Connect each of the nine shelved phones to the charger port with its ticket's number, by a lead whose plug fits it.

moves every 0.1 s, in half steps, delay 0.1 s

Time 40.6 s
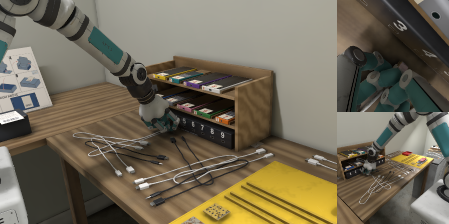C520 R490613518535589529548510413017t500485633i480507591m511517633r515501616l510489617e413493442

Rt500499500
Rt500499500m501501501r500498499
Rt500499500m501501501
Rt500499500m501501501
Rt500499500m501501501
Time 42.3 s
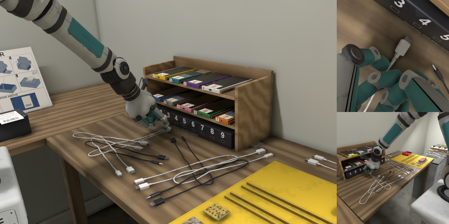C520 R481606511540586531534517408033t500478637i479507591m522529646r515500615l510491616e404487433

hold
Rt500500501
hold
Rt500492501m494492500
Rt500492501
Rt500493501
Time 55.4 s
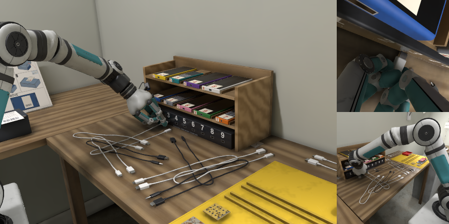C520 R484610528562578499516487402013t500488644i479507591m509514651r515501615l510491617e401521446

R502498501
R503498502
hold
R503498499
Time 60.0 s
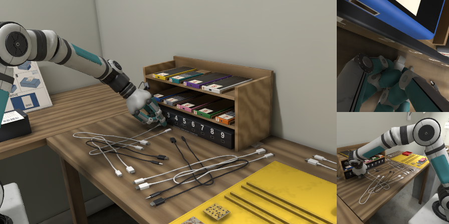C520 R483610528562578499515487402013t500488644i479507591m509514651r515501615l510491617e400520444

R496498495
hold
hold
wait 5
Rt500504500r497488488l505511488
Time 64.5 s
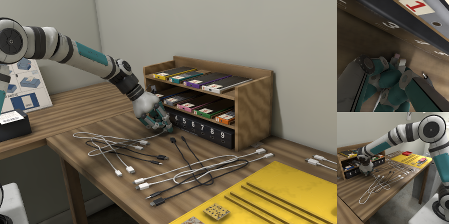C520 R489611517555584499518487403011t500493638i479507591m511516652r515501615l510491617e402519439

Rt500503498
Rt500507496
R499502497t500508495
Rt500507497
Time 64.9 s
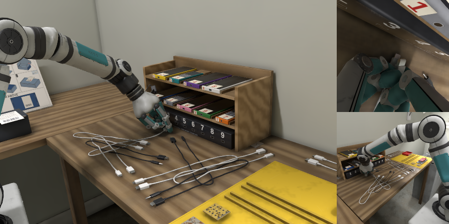C520 R489611517555584499518487403011t500494637i479507591m510516652r515501615l510491617e402519439

hold
Rt500504498m495491496
Ri501500501r500498498l501502498
Rm497494498
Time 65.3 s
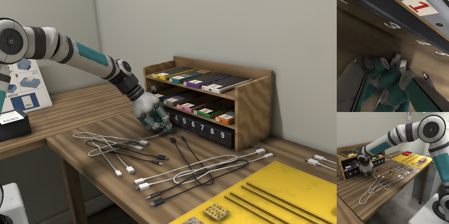C520 R488611517555584499518487403011t500495637i479507591m511517652r515501615l510491617e402519439

hold
hold
Rt500503498
R499500497500498500500t500502499
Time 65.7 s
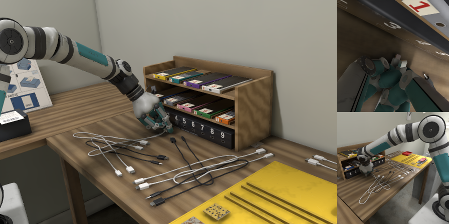C520 R488612517555584499518487403011t500496637i479507591m511518653r515502616l510491617e402519439

hold
R499500497500500500500
R499500497
Rt500499500m500499500
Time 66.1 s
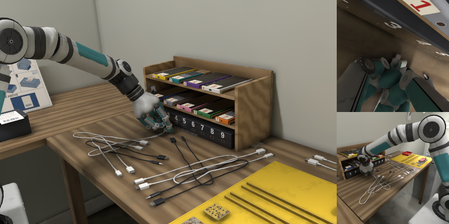C520 R488611517555584499519487403011t500496637i479507591m511518653r515502616l510491617e402519439

Rm501500500
Rm502500500
Rt500499500l501502498
Rm502500500
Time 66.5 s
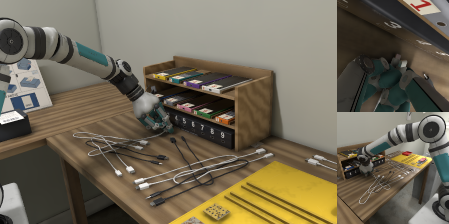C520 R488612517555584499519487403012t500495636i479507591m512519653r515502616l510491617e402519439

hold
Rt500499500m500501500
Rm500501500
Rm500501500
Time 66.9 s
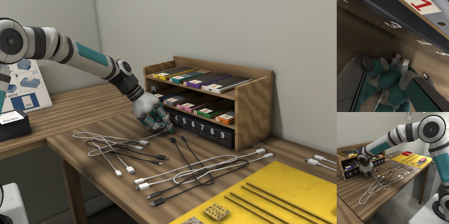C520 R488612517555584499519487403014t500494636i479507591m514519653r515502615l510491617e402519439

Rt500499500
Rm501501500
hold
Rt500499500
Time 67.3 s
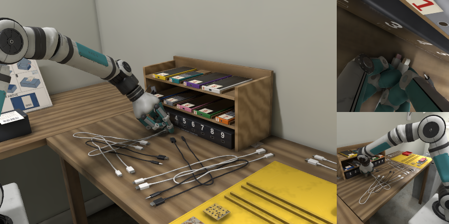C520 R488612517555584499519487403015t500494636i479507591m514520653r515502615l510491617e402519439

hold
Rm501501500
Rt500499500
Rt500493503i501499503m505507500r498490491l504509491
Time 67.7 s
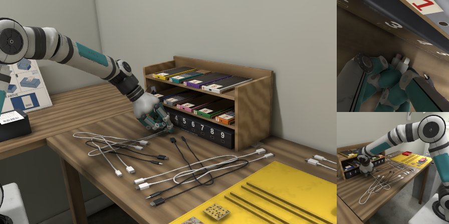C520 R488612517555584499519487403016t500493635i479507591m515521653r515502615l510491617e402519439

R499492497t500486504m506508500r496485484l506514484
R497484496m506508499
R491480491504496500500m503504498r497485483l506514483
R485478485511490501500t500498500i501500503m500500498
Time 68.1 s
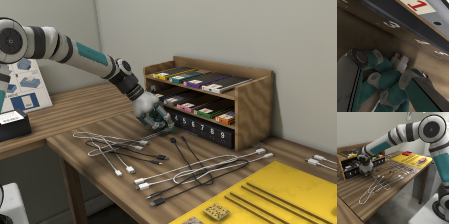C520 R488610517555584499519487403029t500482639i479507590m520528653r514501615l509492616e402518439

R480480478518484501500m498497497
R474486472522478501500m497496496
R475490475520480502500m497496496
R483492481515486502500
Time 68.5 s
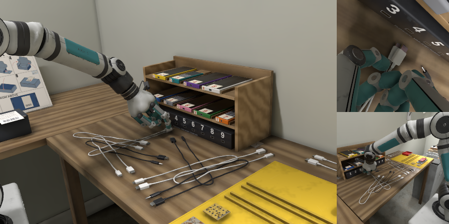C520 R483607512553583518532500405028t500480639i479507590m518525648r514501614l509492616e394512425

R492496489508492502500t500499501
R497498494503496502500
R498498499
Rt500499501
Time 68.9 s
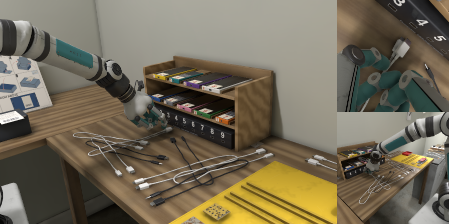C520 R482606511551582526537506407027t500479640i479507590m517523647r514501614l509492616e392512422

Rt500493501m504505500
Rt500479503
Rm503504500
hold
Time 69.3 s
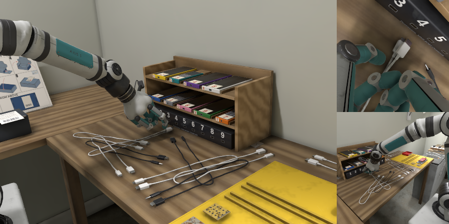C520 R482606511551582526537506407042t500462643i479507590m520527647r514501614l509492616e393512422

hold
Rt500498501
Rt500498501
Rt500498501
Rt500498501
Rt500497501
Rt500497501
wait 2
Rt500517501m493491501
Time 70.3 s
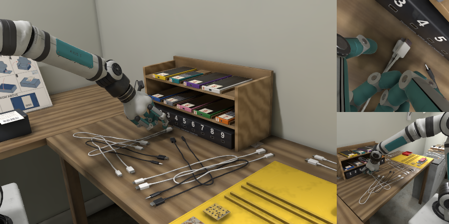C520 R482606511551582526537506407048t500453645i479507590m520528647r514501614l509492616e393512422

Rt500519503
Rt500520501m493490499
Rt500515499
hold
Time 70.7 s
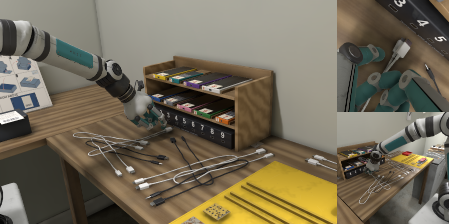C520 R482606511551582526537506407027t500473648i479507590m514519647r514501614l509492616e393512422

Rm499498500
hold
hold
hold
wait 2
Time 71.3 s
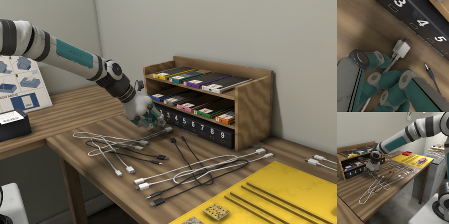C520 R482606511551582526537506407020t500480646i479507590m512516647r514501614l509492616e393512422

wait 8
R503500499501506503500t500501499r499495496l502504496
R506502501501512507500
R511506504501518510500t500501499
R515506506500522512500t500501499r499496496l502504496
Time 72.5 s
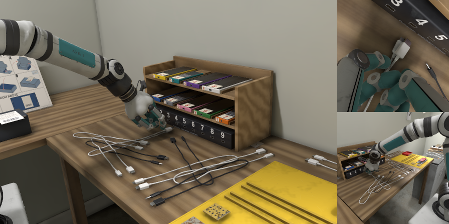C520 R483607512549584522529508405020t500481645i479507590m512516647r514501615l509491616e395513425

R515508506500522512500t500502499
R513508505501520510500
R508508502502512505500t500501499
R504510500501504503500t500501499
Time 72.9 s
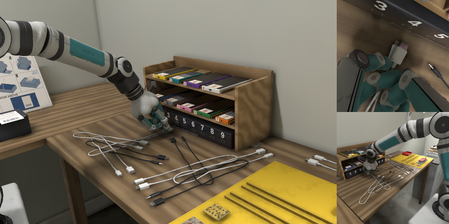C520 R486609513545588516515510402018t500483644i479507590m512516647r514502615l509491616e399515430

R503508499
R503506499t500501499
hold
hold
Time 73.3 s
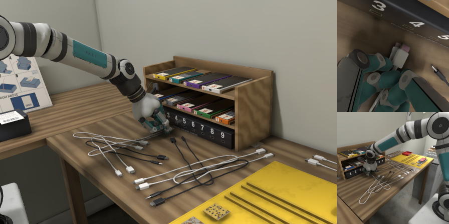C520 R486611513545588515515510402018t500484643i479507590m512516647r514502615l509491616e400515431

hold
Rt500502501m498498500
hold
Rt500502501
Rt500502501m498498500
Rt500502501
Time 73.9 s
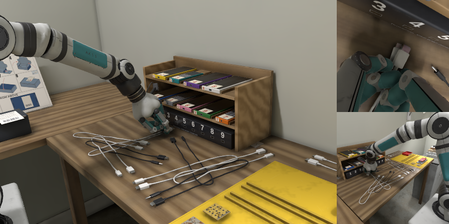C520 R486611513545588516515510402015t500486644i479507590m510515647r514502615l509491616e400515431

Rt500502501m499498500
Rt500502501m499498500
Rt500503500m499498500
Rt500504499
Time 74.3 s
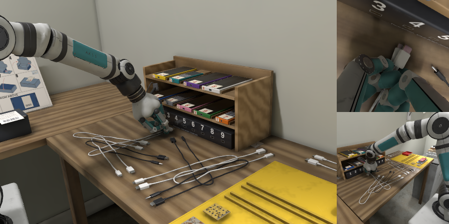C520 R486611513545588516515510402012t500489645i479507590m509513647r514502615l509491616e400515431

Rt500506498m499498500
Rt500507497m499498500
Rt500507496m499498500
Rt500505498m499498500
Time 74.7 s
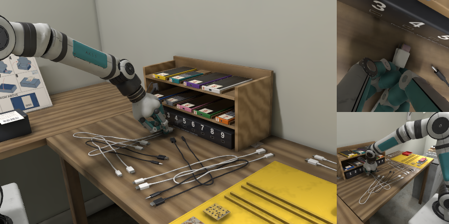C520 R486611513545588516515510402007t500494644i479507590m508511647r514502615l509492616e400515431

Rt500506497
R499496497t500507496m499498500l502504496
R499488497
R499482497
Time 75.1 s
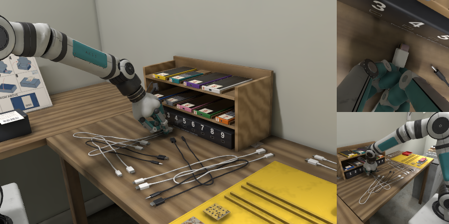C520 R486611513545588516515510402006t500495643i479507590m508511648r514502615l509492616e400515431

R499486497m498497499l502504496
Rr499496496
hold
hold
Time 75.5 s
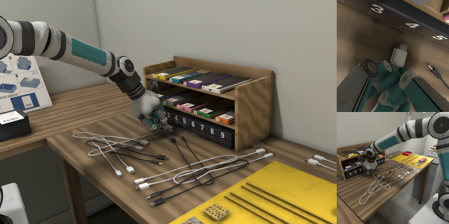C520 R486609513545588516515510402005t500496643i479507590m507511649r514503615l509493616e399515430

R495498504502500497500
R490498513502500492500
R486500522501498487500
R483502530500496484500
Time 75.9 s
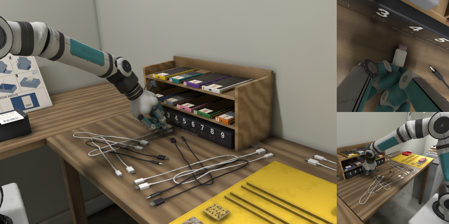C520 R485609516550585516516510402005t500496643i479507590m507511649r514503615l509493616e398515431

R482502533501494482500
R481502530501494482500
R484500525502496485500
R488498518501496489500
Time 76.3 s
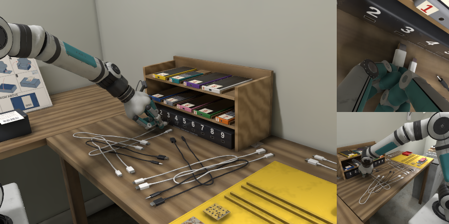C520 R481610523558579518520508402005t500496643i479507590m507511649r514503615l509493616e397515433

R493498508
hold
hold
R504496500498502499500
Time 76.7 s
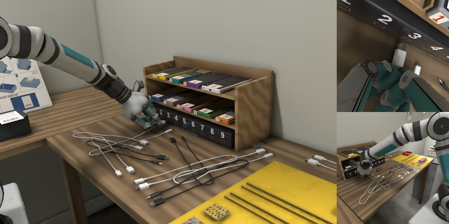C520 R480610525561577520522507403005t500496643i479507590m507511649r514503615l509493616e396515434

R508496502496506500500
R507498504496506500500
R507498504496504500500
hold
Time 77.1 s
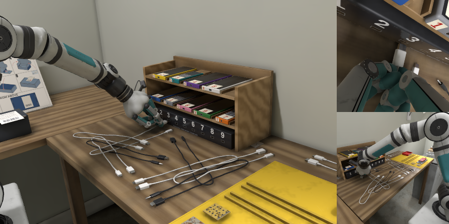C520 R482609526562577515518504402005t500496643i479507590m507511649r514503615l509493616e398517437

hold
hold
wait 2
R499500497
hold
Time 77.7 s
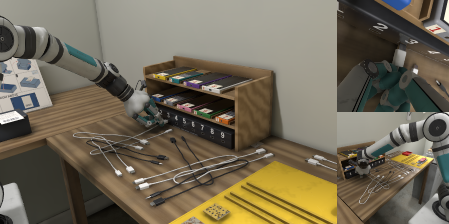C520 R482609526562577514518504402005t500496643i479507590m507511649r514503615l509493616e398517437

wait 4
R501500498
R503500499
R503498499
R503498499
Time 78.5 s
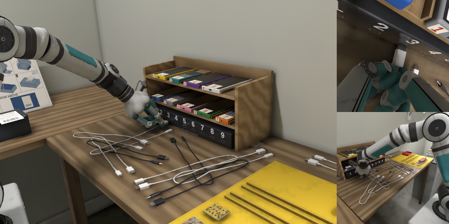C520 R483610526562577514518504402005t500496643i479507590m507511649r514503615l509493616e398517437

R504498500
R503498502t500501499l502504496
R503496502501502498500
R503496502
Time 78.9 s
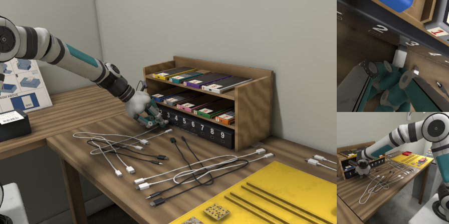C520 R483610526562578514518504402005t500497642i479507590m507511649r514503615l509493616e398517438

Rt500501499
R504496500
Rt500502498
hold
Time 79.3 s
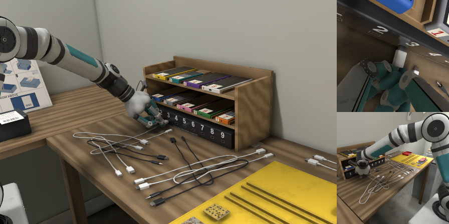C520 R483610526562577514517503402005t500497642i479507590m507511649r514503615l509493616e399517438

hold
hold
hold
R504494500
